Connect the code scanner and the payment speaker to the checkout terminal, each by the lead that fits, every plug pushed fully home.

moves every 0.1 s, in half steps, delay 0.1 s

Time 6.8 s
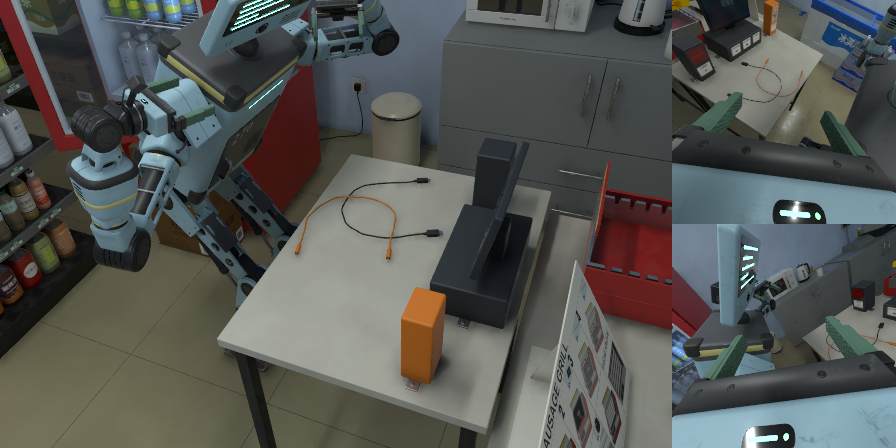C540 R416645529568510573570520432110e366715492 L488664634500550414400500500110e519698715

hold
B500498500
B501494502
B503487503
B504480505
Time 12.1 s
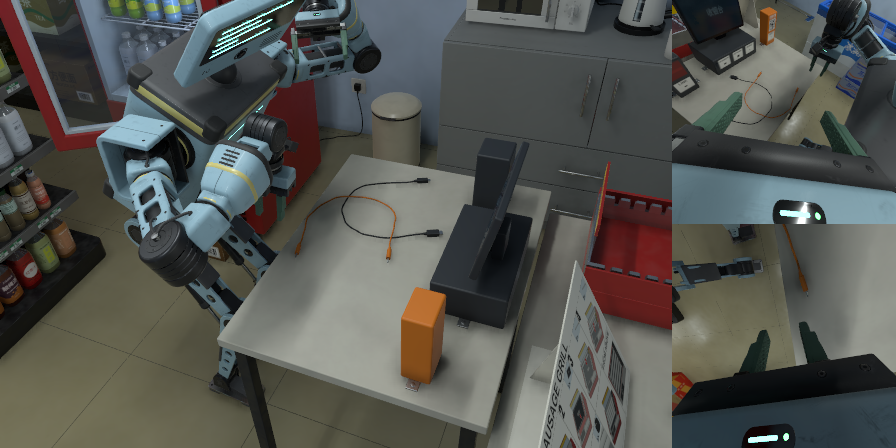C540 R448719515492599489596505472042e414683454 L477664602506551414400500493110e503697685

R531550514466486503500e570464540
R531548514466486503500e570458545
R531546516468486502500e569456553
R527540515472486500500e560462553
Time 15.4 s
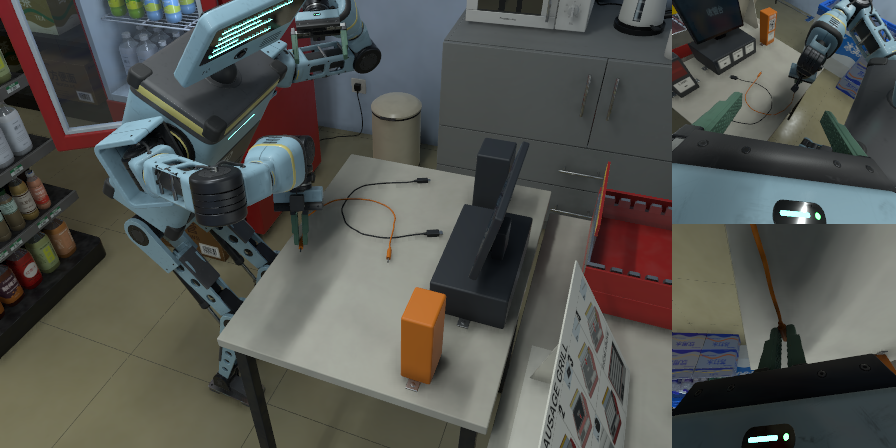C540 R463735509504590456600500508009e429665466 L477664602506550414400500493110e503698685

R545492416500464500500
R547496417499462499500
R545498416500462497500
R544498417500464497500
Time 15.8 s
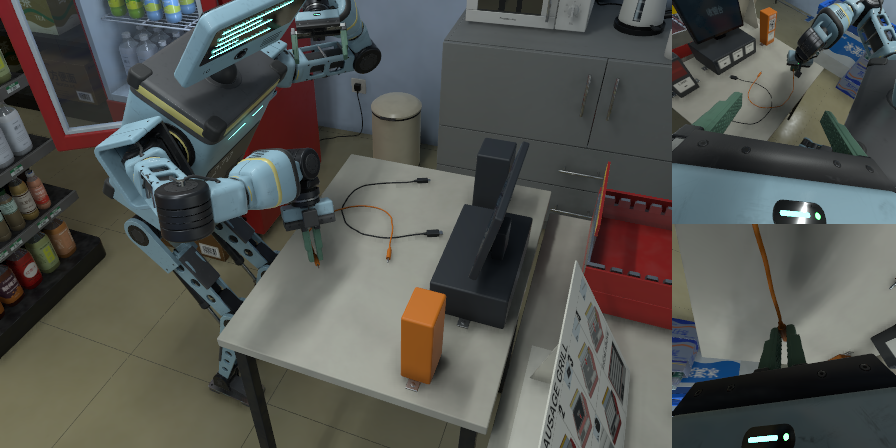C540 R473733491515590458594500535009e415667457 L477664602506550414400500493110e503698685

R544500417499464499500
R545500416499462499500e453512480
R547498417500462500500e456506482
R545498419500462497500
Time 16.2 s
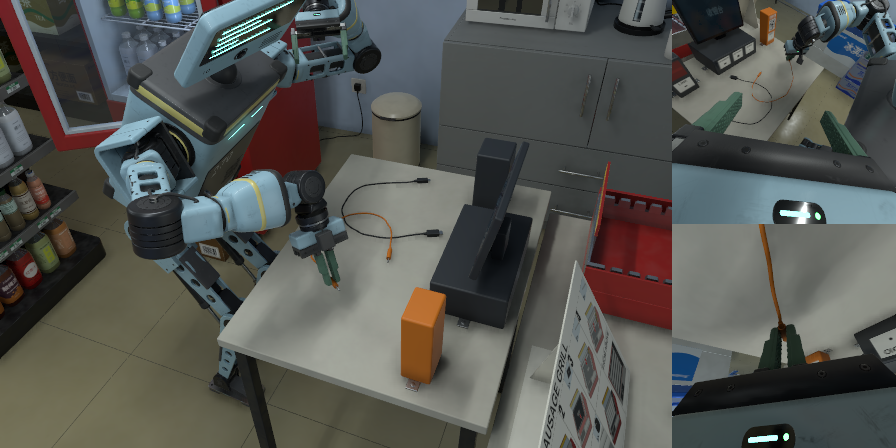C540 R483733474526590464581500559009e404669452 L477664602506550414400500493110e503698685

R542500419500462497500
R542500419499462499500
R547498420499462499500
R548500424501464499500
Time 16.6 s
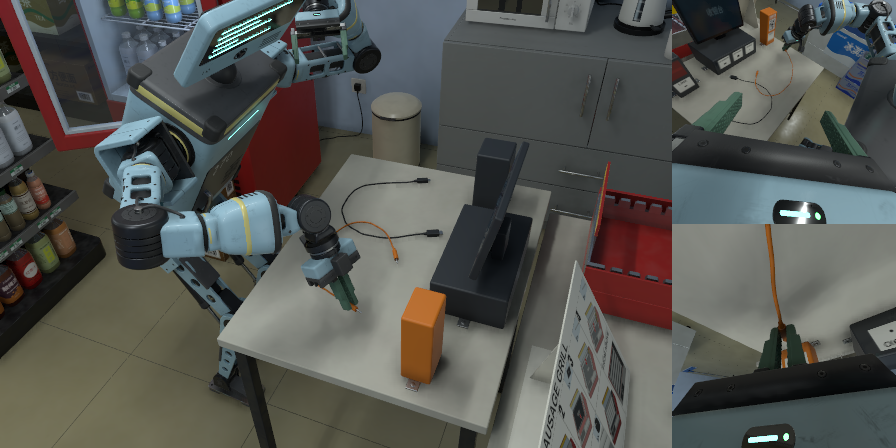C540 R493733456535589472561500579009e399673450 L477664602506550414400500493110e503698685

R554502427501464499500
R557504435499466499500e530510507
R549506455499476499500e533504509
R535504478499488499500
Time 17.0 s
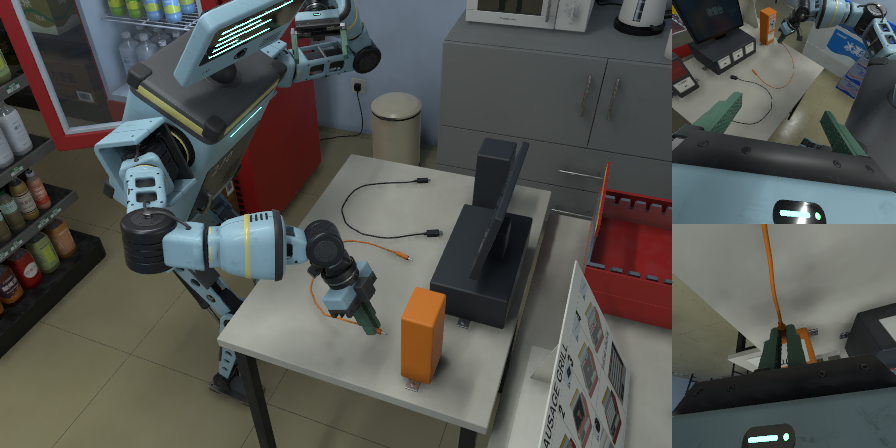C540 R504734443541590482541500591009e404675451 L477664602506551414400500493110e503697685

R520502491
R508500497500498500500
R504502499
hold
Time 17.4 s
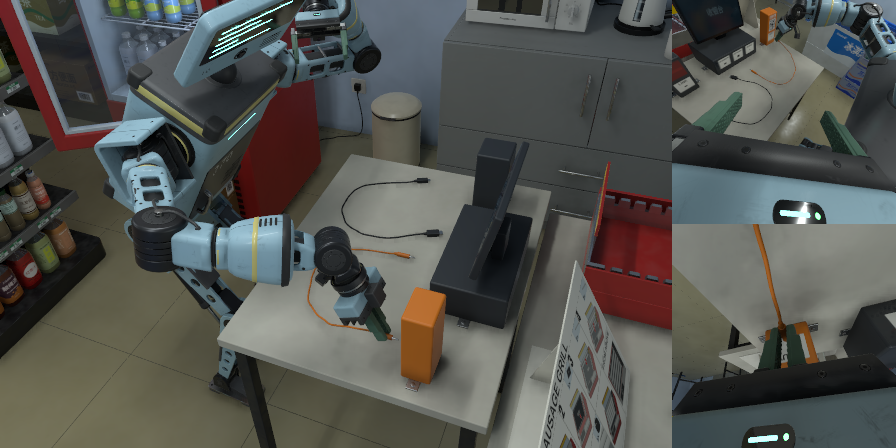C540 R507734441541589482539500592009e407676452 L477664602506551414400500493110e503697685

hold
hold
hold
R503502497501502504500
R506506494504502507500
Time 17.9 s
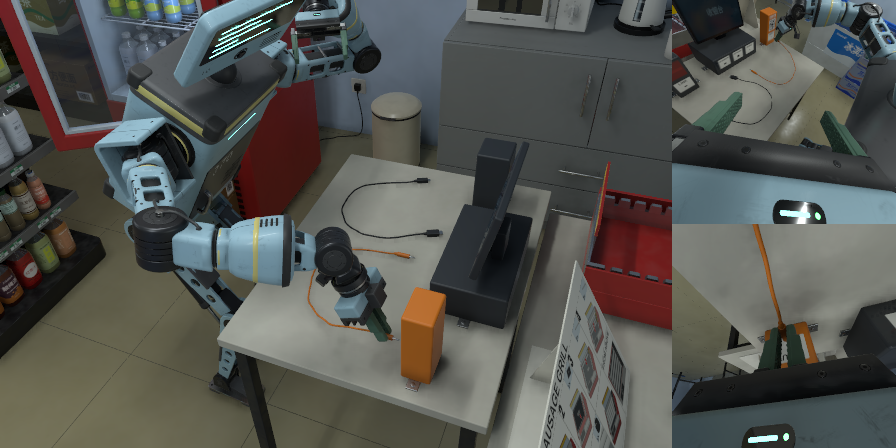C540 R507734441540590482540500592009e408676452 L477664602506550414400500493110e503698685

R507506496503502506500
R507502496500502503500
R508500494
R510500496
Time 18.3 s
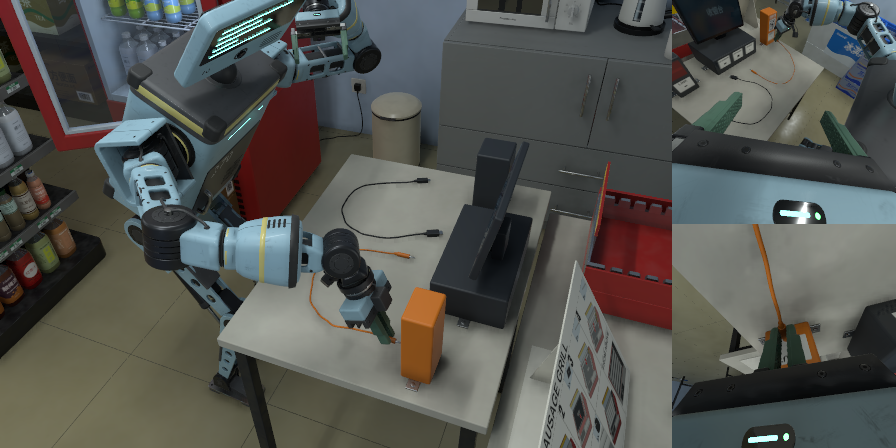C540 R509735440537591483541500591009e411676453 L477664602506551414400500493110e503698685

R513500496
R513500496
R511500494
R511500494
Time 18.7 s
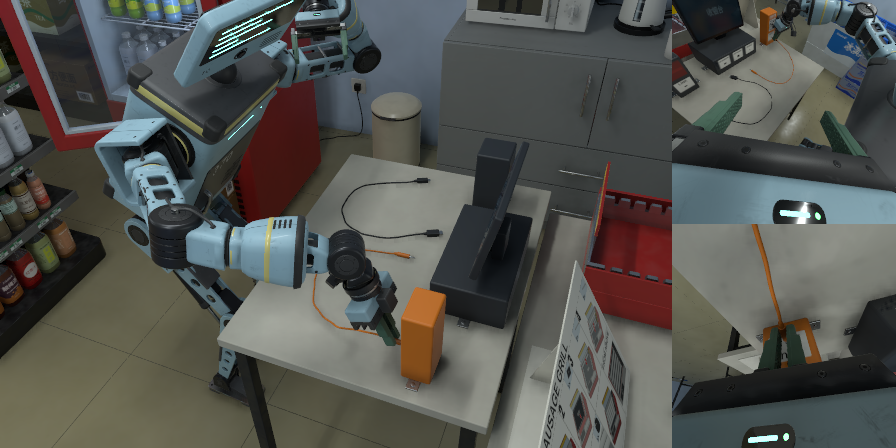C540 R512735439537591483541500591009e414677454 L477664602506551414400500493110e503698685

R514500494
R517500494
R518500493
R520498491
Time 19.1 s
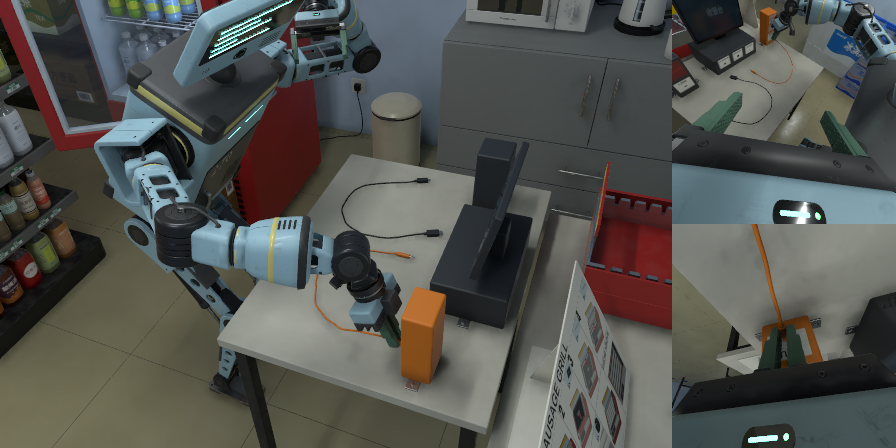C540 R513735438535592484541500591009e417677456 L476664602506550414400500493110e503698685

R518498493
hold
hold
hold
